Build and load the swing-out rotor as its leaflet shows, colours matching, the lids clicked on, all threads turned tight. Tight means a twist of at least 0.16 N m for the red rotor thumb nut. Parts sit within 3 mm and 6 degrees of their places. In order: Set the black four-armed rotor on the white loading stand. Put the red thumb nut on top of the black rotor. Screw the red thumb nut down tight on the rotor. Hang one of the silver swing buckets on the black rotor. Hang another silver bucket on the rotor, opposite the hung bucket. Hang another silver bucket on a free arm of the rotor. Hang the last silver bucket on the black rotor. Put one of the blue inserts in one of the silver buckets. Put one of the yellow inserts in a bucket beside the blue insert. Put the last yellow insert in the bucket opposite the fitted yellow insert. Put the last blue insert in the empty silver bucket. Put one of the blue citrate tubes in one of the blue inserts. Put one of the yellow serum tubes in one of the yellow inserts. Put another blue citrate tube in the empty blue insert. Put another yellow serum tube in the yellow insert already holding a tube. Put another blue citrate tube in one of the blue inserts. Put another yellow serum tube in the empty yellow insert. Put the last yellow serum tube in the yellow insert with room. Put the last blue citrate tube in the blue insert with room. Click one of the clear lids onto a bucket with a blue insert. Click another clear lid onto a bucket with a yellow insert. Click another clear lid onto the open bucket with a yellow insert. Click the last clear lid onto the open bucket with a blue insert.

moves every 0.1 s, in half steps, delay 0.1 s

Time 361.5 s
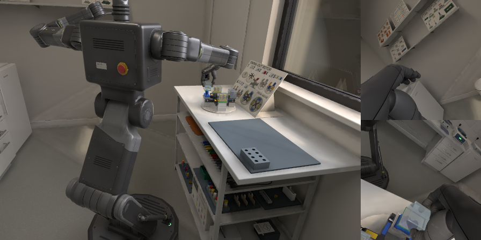C524 R546600601501600498400500495022t514521624i514570625m507545562r490543556l478542550e556546533 L367525635470582549543557430096t515512623i521394624m504394625r487393622l472396602e326532567

R499538498
R501538497
R500532496
R501520497
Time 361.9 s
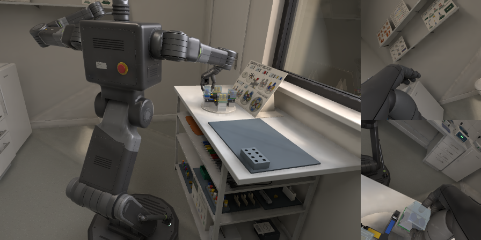C524 R546608601500600498400500495022t514521624i514570625m507545562r490543556l478542550e554548534 L368525635470582549543557430096t515512623i521394624m504394625r487393622l472396602e326532567

R501512497
hold
hold
R501500497
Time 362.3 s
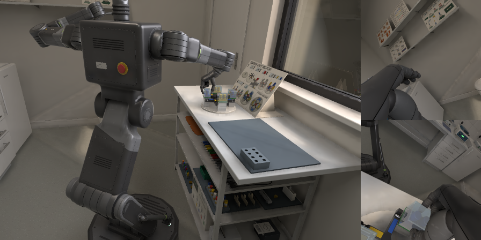C524 R546610601500600499400500495022t514521624i514570625m507545562r490543556l478542550e554549534 L367525635470582549543557430096t515512623i521394624m504394625r487393622l472396602e326532567

hold
hold
R501504497
R501510497
R501516497
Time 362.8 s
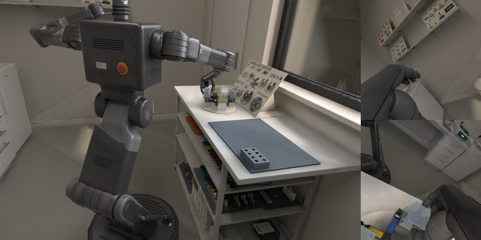C524 R546610601500600499400500495022t514521624i514570625m507545562r490543556l478542550e554549534 L367525635470582549543557430096t515512623i521394624m504394625r487393622l472396602e326532567

R503524496
R503530496
R503534496
hold
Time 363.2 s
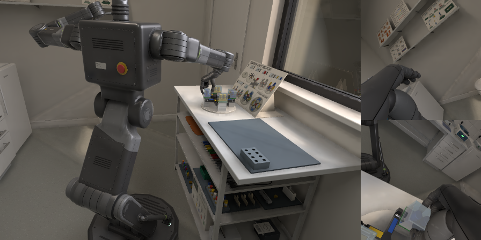C524 R546611602500600499400500495022t514521624i514569625m507545562r490543556l478542550e553550535 L367525635470582549543557430096t515512623i521394624m504394625r487393622l472396602e326532567

hold
R503532496
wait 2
R503522496
R503512496t502520496i503482496
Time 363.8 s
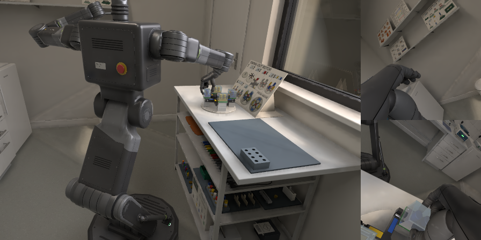C524 R546611602501600500400501495022t514521624i515569624m507545562r490543556l478542550e553550535 L367525634470582549543557430096t515512623i521394624m504394625r487393622l472396602e326532568

R503504496t501507499i501494499
R503500496t500499500i500501500
R503498496t500499500
Rt500498500i500501500
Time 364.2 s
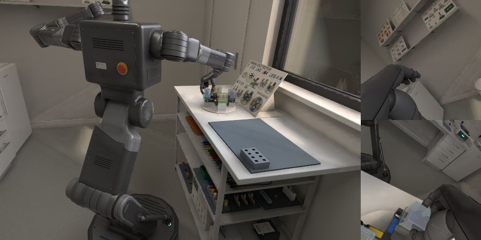C524 R546611602501600499400501495024t514519624i514571625m507545562r490543556l478542550e553549534 L368525635470582549543557430096t515512623i521394624m504394625r487393622l472396602e326532568

R501496497t500498500i500501500
R501494497t500495500i500505500m500499502r500499501l500499501
R501482497t500495500i500509500m500499506r500499502l501497503
R501466497i501507500r500498506l500499504
R501438497t501498500m500500506r500499504l501499503
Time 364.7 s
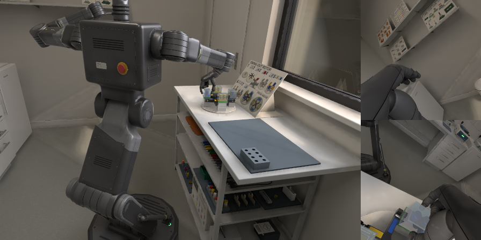C524 R546609601501600498400501495033t514514624i514579625m507544566r490542558l478540553e554548534 L367525635470582549543557430096t515512623i521394624m504394625r487393622l472396602e326532567

R498412496t501498500i501502500m500500506l501499505e522458491
R492392493t501493500i500507500r500500502l501499504e526448489
R478384487t500488501i500512501m499500503l500500504e527450482
R452386477t500489500i500511500r500500502l500500502e528458475
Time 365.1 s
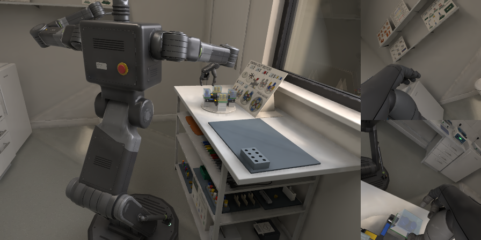C524 R545591601501600499400501495041t515509624i515585625m507544573r490541562l479539558e559539531 L368525635470582549543557430096t515512623i521394624m504394625r487393622l472396602e326532568

R430394468t500493500i500506500m500500501r500500502e527466473
R411422462r500500502e522478473
R404452457r500500502e518490477
R416482462
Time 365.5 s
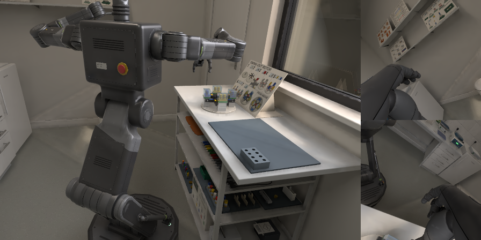C524 R530573595501600499400501495055t515499624i515594625m506544574r490541565l478539559e564534525 L367525635470582549543557430096t515512623i521394624m504394625r487393622l472396602e326532567

R435500470
R464506482
R485504492
R496502497
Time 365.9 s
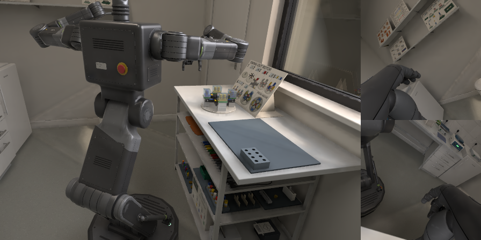C524 R518572590501600498400501495055t515499624i515594625m506544574r490541565l478539559e565535524 L367525635470582549543557430096t515512623i521394624m504394625r487393622l472396602e326532568

hold
hold
hold
hold
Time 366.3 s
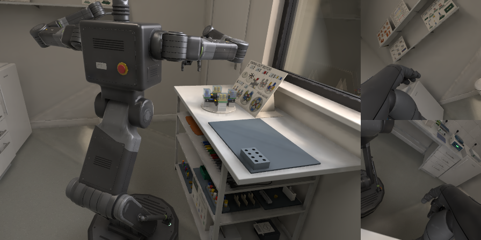C524 R518572590501600498400501495055t515499624i515594625m506544574r490541565l478539559e565536524 L368525635470582549543557430096t515512623i521394624m504394625r487393622l472396602e326532568

hold
hold
hold
hold
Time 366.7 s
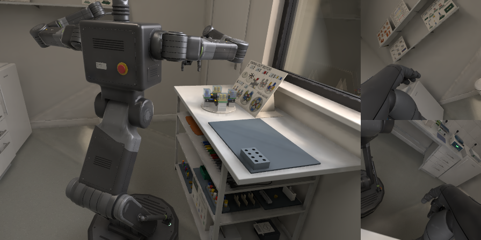C524 R518572590501600498400500495055t515499624i515594625m506544574r490541565l478539559e565536524 L367525635470582549543557430096t515512623i521394624m504394625r487393622l472396602e326532568

hold
hold
hold
hold
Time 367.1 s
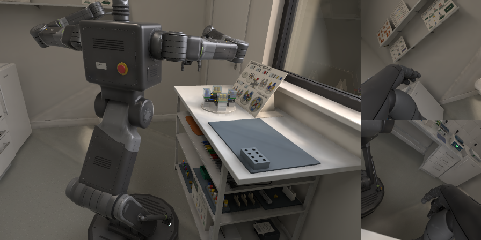C524 R518572590501600498400500495055t515499624i515594625m506544574r490541565l478539559e565536524 L367525635470582549543557430096t515512623i521394624m504394625r487393622l472396602e326532568

done
